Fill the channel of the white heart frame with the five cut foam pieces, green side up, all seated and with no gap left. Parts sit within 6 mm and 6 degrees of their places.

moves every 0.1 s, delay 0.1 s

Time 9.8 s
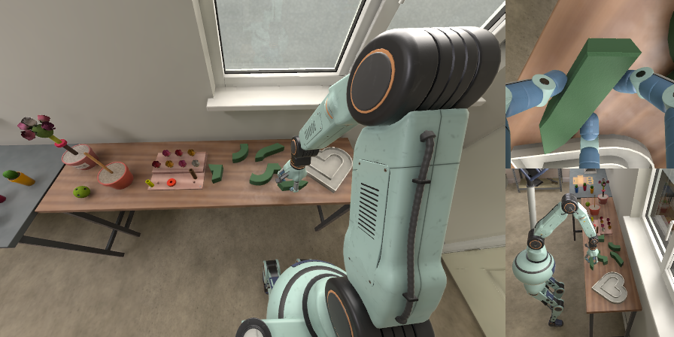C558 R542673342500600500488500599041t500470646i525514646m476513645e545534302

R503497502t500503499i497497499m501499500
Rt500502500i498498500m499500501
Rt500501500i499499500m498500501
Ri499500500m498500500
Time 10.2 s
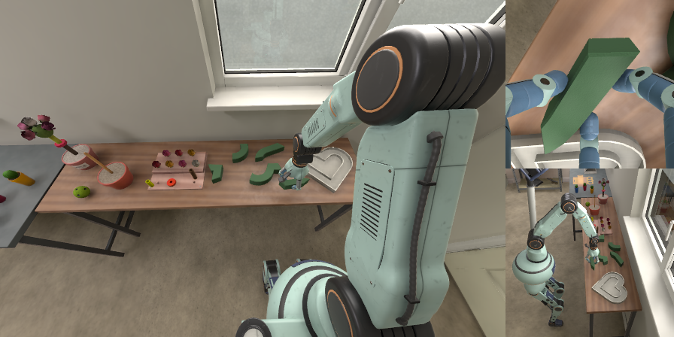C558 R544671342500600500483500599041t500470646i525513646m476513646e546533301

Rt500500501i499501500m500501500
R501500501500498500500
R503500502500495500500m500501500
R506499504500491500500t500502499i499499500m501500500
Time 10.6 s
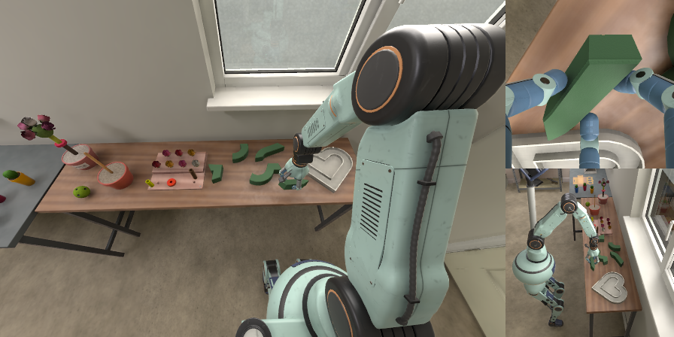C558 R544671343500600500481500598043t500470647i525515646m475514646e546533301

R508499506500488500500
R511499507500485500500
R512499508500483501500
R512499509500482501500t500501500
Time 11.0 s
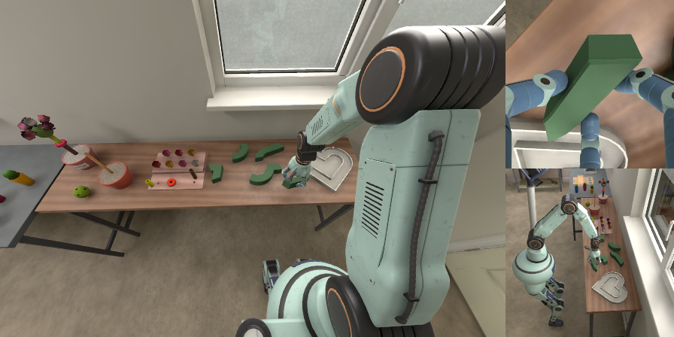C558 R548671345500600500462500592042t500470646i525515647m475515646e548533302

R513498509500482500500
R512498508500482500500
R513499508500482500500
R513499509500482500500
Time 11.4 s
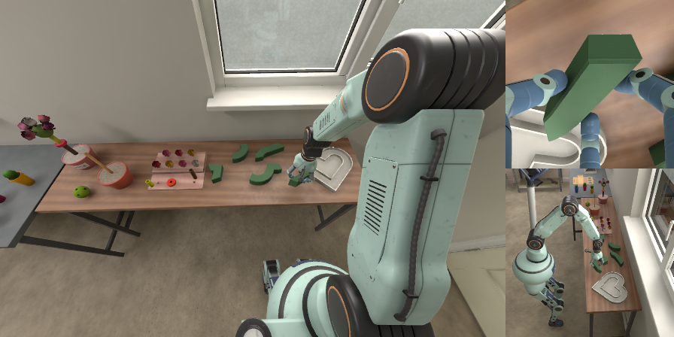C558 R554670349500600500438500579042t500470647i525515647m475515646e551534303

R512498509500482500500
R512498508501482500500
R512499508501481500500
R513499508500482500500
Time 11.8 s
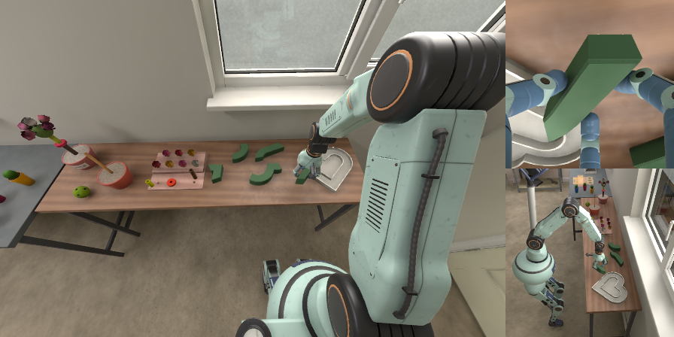C558 R560669353500600500417500555042t500470647i525515647m475515646e554535304

R513499509500482500500
R512498509500482500500
R512498508500482500500
R512499508500482500500
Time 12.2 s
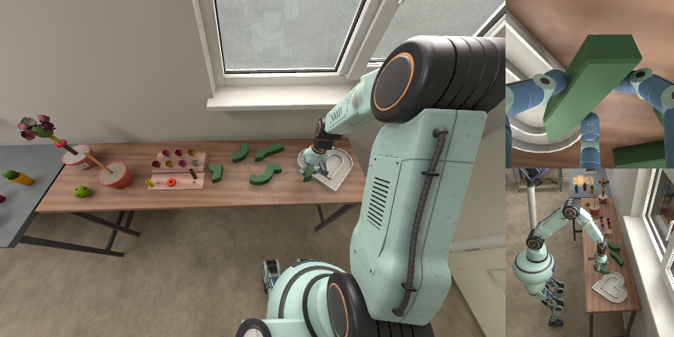C558 R565669356500600500406500534042t500470647i525515647m475515646e556537305

R513499509500482500500
R513499508500482500500
R513498508501482500500
R512498508501482500500
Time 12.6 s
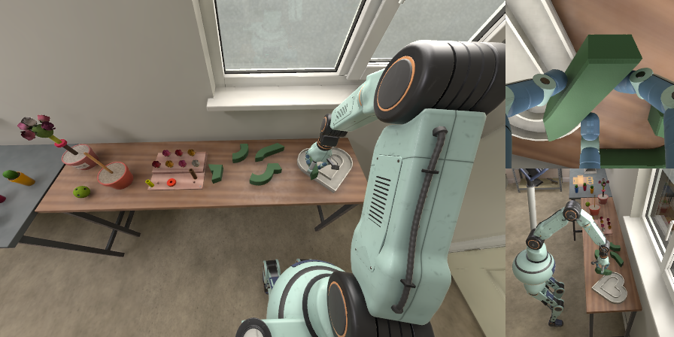C558 R570668359500600500400500507042t500470647i525515647m475515646e559538306

R513498509500481500500
R512499509500481500500
R512499509500482500500
R513499508500482500500
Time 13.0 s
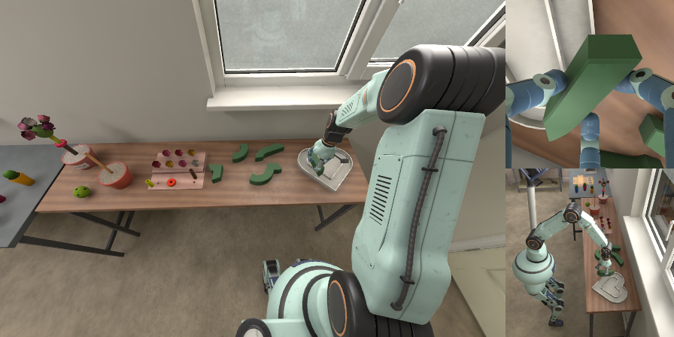C558 R576668363500600500402500478042t500470647i525515647m475515646e562540307

R513499508500482500500
R512499508501482500500
R512498508501482500500
R513498509500482500500
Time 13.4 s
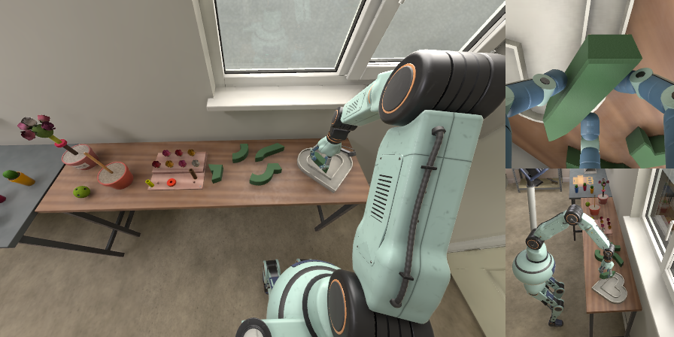C558 R582667367500600500412500452042t500470647i525515647m475515646e564542309

R512499508500483500500
R511499507500484500500
R510499506500486500500
R507499505500490500500
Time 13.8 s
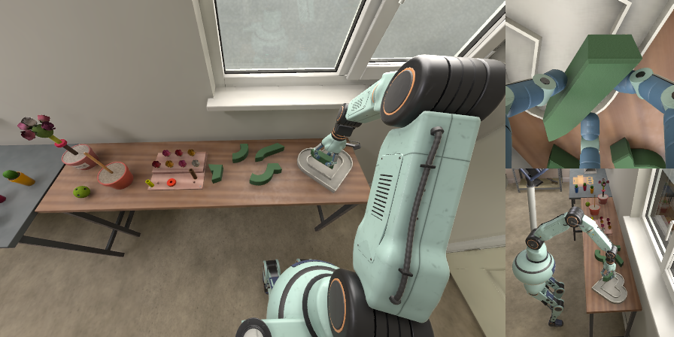C558 R587666370500600500429500430042t500470647i525515647m475515646e567545310

R504499503500494500500
hold
hold
hold
R496503498501500501500
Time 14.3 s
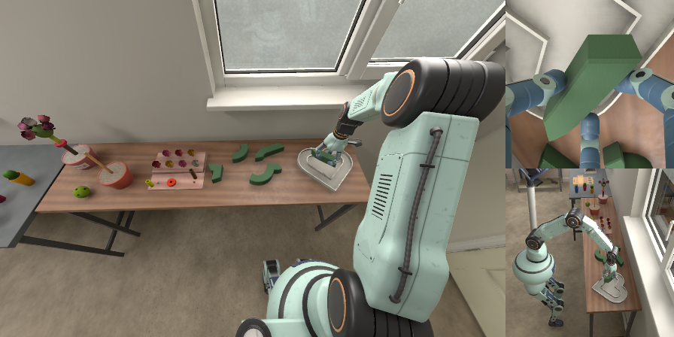C558 R588666371500600500433500426042t500470647i525515647m475515646e568545310

R492506495501500502500
R486511490501500504500
R481514487502501506500
R480515486502501506500
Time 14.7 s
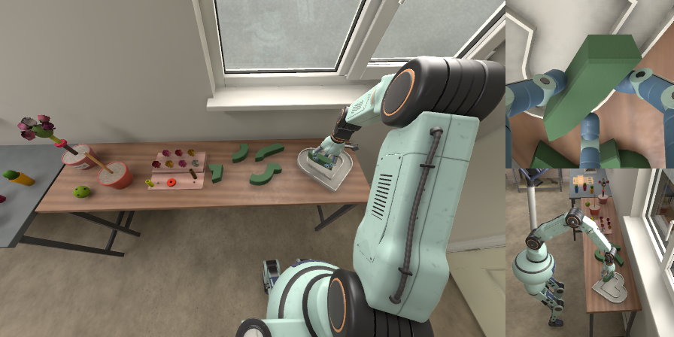C558 R584670368496600501433498426043t500470647i525515647m475515646e568545310

R484514488501500505500
R489513492500500504500
R495511497
R498509499500500501500
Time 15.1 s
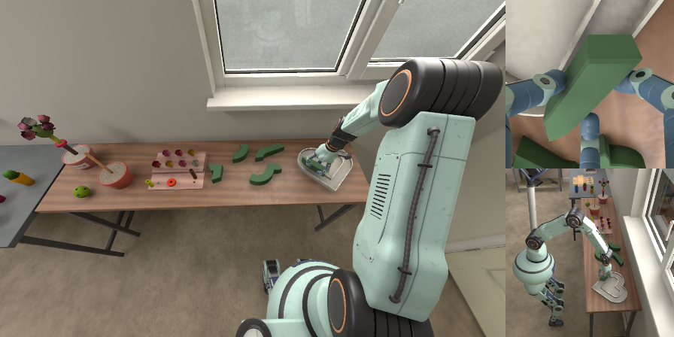C558 R577676364489599503432495427043t500470647i525515647m475515646e567546311

R500509499
R500509500
R500509500
R500509500
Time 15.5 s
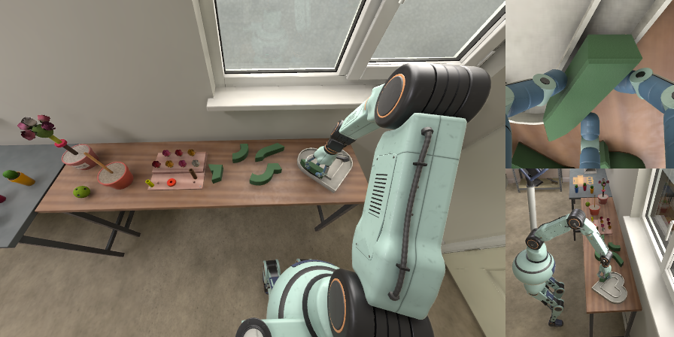C558 R577680364489599503432495426043t500470647i525515647m475515646e568548313

R500508500
R500506500
R500504500
R500503500
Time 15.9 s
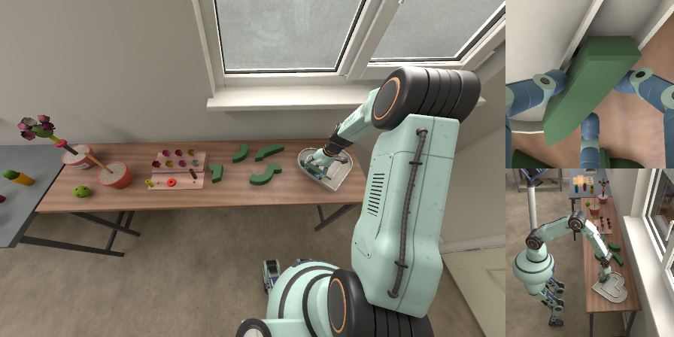C558 R577683364489599503432495426042t500470647i525515647m476515646e568550314

hold
R500501500
hold
Ri500499500
R500500500t500501500i500499500
Rt500499500i501501500m499501500
R500499500t500496500i503502500m497502500
Rt500494500i505503500m495503500
R500497500t500484500i515508500m486508500
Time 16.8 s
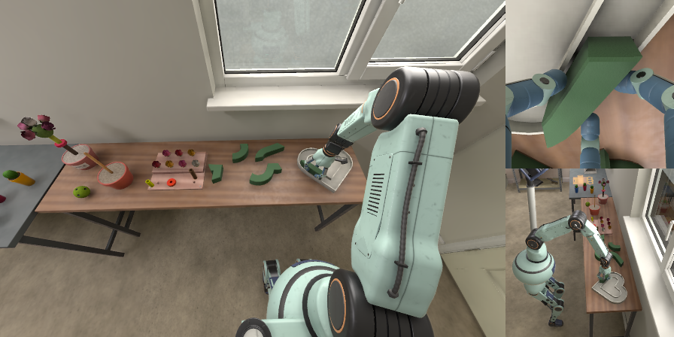C558 R577683364489599503432495426044t500469647i526516647m475515646e568550314

R499494501t500482500i517509500m483509500
R494488503501500500500
R487483505
R477479507502501500500m496502500
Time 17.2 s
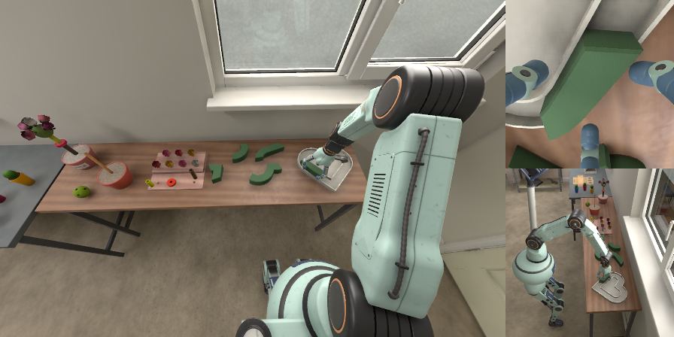C558 R576680364489599504432495426079t500451647i541524647m460523647e567548313

R468477510503501500500
R461479513504501501500
R455483516505502501500
R452487517505502501500
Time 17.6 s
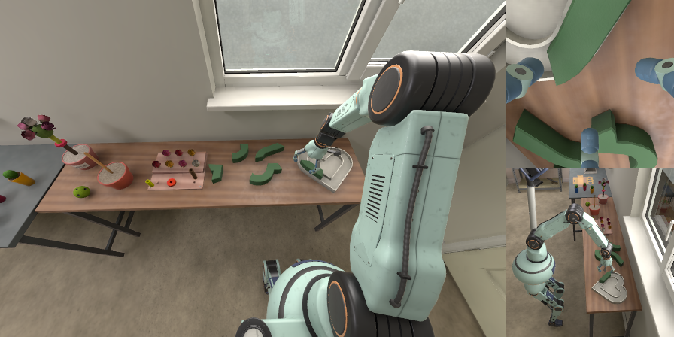C558 R563671369489599508431498427085t500449647i544525647m456525647e559542310

R452490516504501501500
R452493517505501501500
R452497517505502500500
R450500517505502501500
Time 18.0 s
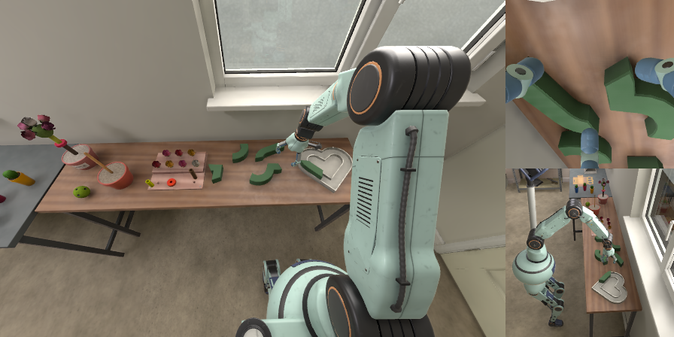C558 R542666377488598516430503429085t500449647i544525647m456525647e549541309

R450502517506502501500
R450504517505501501500
R450504517505501501500
R451504517505502501500
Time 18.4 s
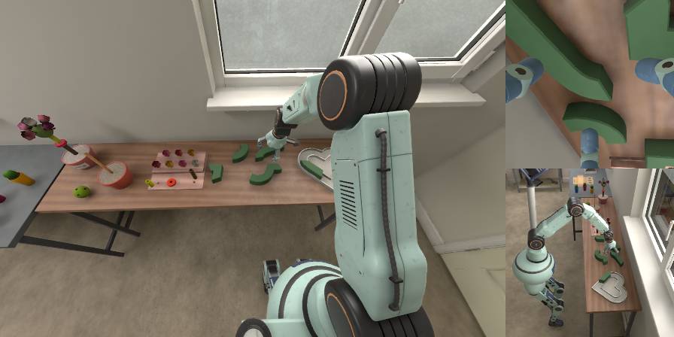C558 R517667386488596524428508431085t500449647i544525647m456525647e535546312

R452503517506502501500
R457502515505501501500
R464501512504501501500
R474500509503501501500
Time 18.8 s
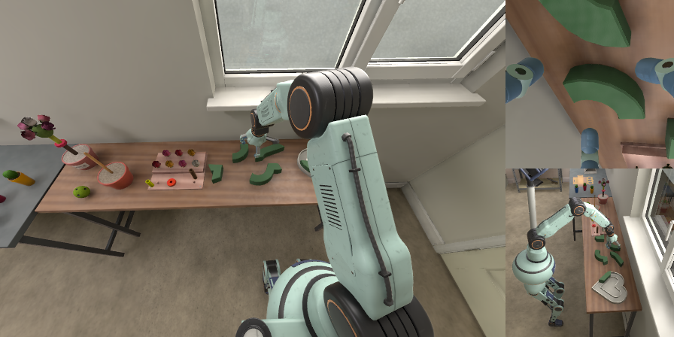C558 R498668394488594531426512434085t500449647i544525647m456525647e526552313

R483500506
R492500502501500500500
hold
hold
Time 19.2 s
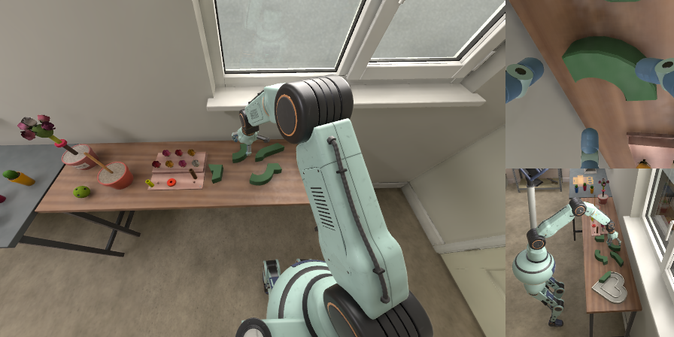C558 R491668396488594533425513435085t500449647i544525647m456525647e523553314

hold
R500502501498501500500t500505500i496497500m504497500
R499504500496503499500
R498507500493506499500t500505500m504497500
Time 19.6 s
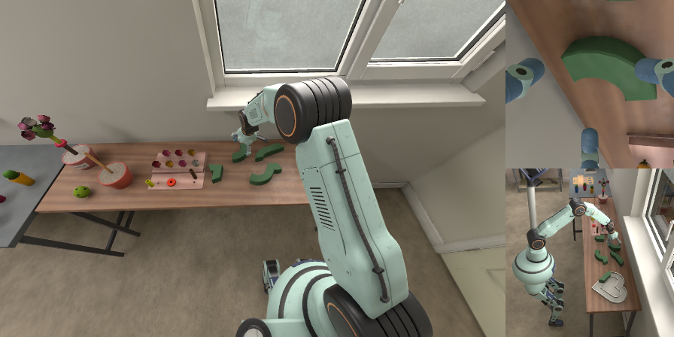C558 R491668396488594531425512435082t500451647i542524647m457524647e523554314

R496509500490508499500t500505500i496498500m504498500
R496512500488509498500t500505500i496498500m505498500
R496513500488509497500t500503500i496498500
R496513500488509496500t500505499i492496499m507496499
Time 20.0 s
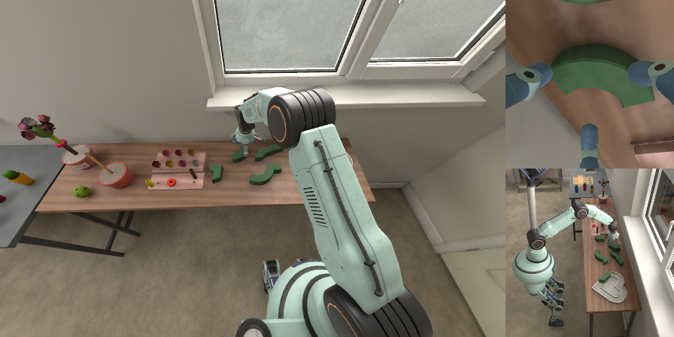C558 R490674395494599516417504445070t500458647i537521647m463521647e520564318

R496514500489509496500t500502500i498499500m502499500
R497515500491507497500t500501500m499500500
R498516500493504498500t500499500m498501500
R499516500496502499500
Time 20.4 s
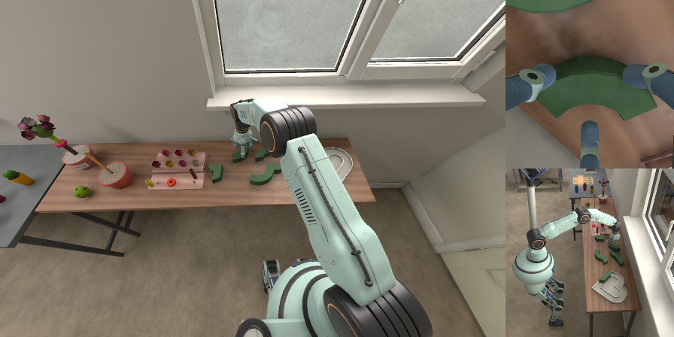C558 R489680395500600501411500454065t500459647i535520647m465520646e517578323

R500515500
R500511501
R500507500500500500500
hold
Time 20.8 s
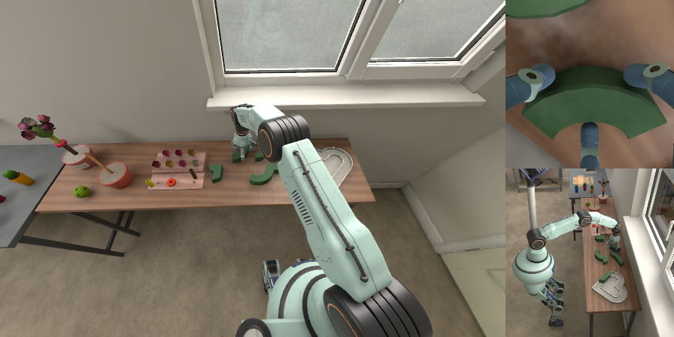C558 R488685395500600500411500454066t500459646i535520647m464521646e517582324

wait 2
Rt500512500i490494500m510494500
hold
Rt500512500i490494500m510494500
Rt500502500i496498499m503498500
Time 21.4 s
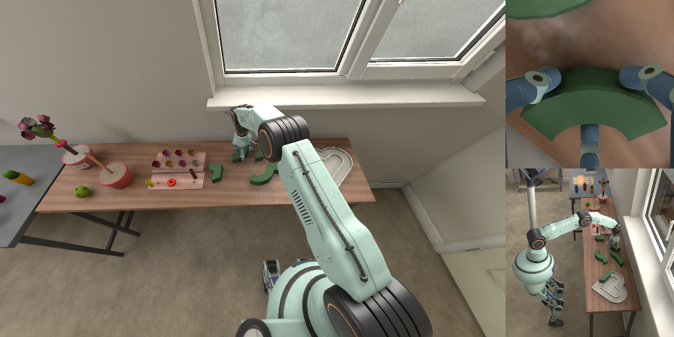C558 R488685395500600500411500454049t500468647i528516647m471516646e517582324

Rt500502499i496498498m504498499
hold
R500498500
R500495500
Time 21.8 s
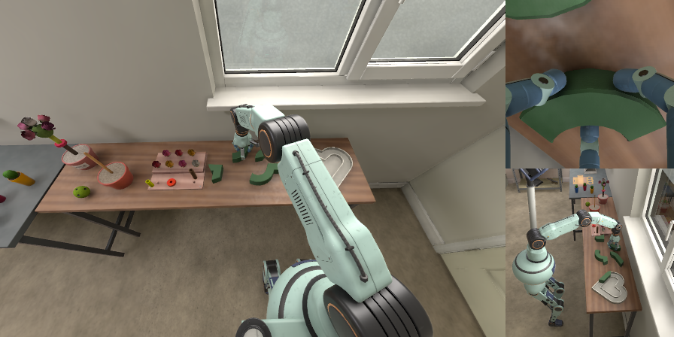C558 R488685395500600500411500454047t500469646i527515646m472516647e517582324

R501490500500501500500
R503486500500503500500
R506485500500507500500
R510487500500511500500
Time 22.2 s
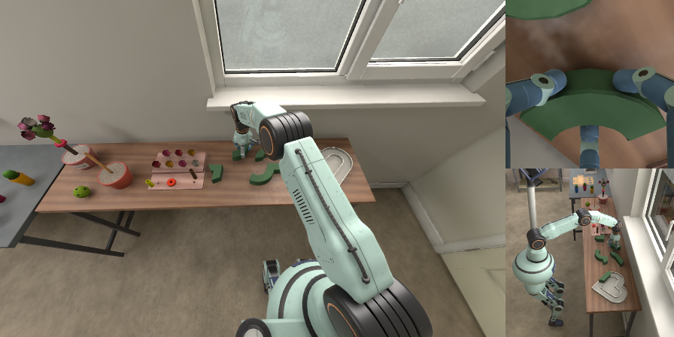C558 R490680395500600500409500459047t500469646i527515646m472516646e518578323

R512489500500514500500
R513490501499515500500
R513490500499516499500i498499500
R514491500500516499500
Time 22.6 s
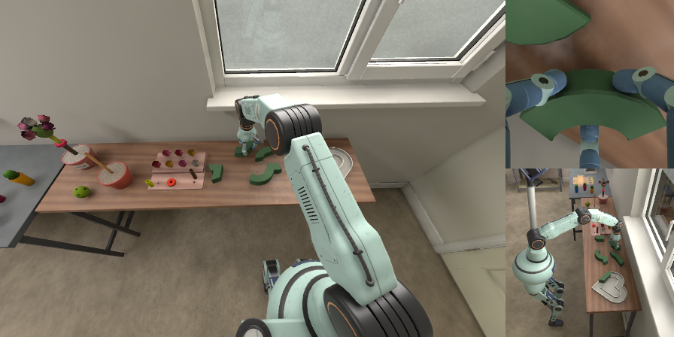C558 R495676395500600500403500477046t500469646i527515646m472516646e520574323

R514491500500515500500
R513492500500515500500
R510493500500512500500i497498499m502498499
R507495500500508500500
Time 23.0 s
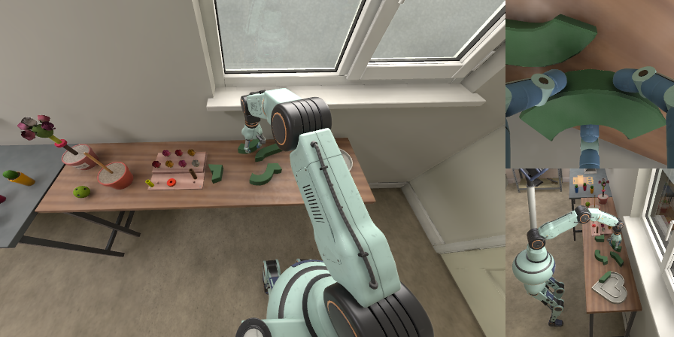C558 R501672395500600500400500502046t500469646i527515646m473516646e524569322

R504497500500505500500
Rm502499499
hold
hold
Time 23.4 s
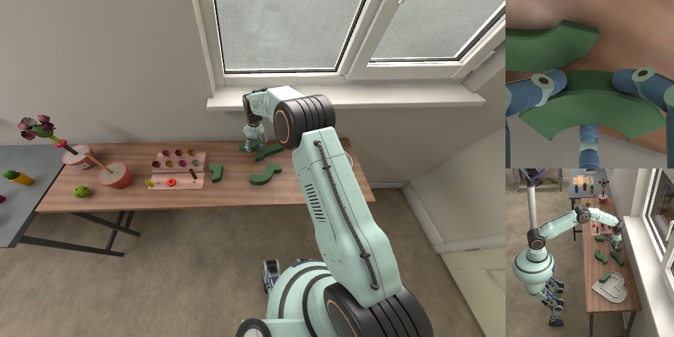C558 R502671395500600500400500506046t500469646i527515646m473515646e525568322

R502500500500502500500i499499500m501500500
R505500500500505500500t500501500
R508500500500509500500
R510499500500512500500t500502500i498499500m502499500
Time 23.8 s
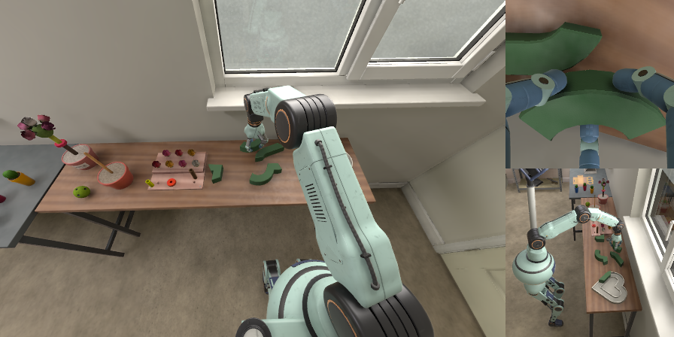C558 R503671395500600500401500512046t500469646i527515646m473515646e525567322

R512499500500515499500
R515500500500517499500
R516500500500518500500
R516499500500518500500
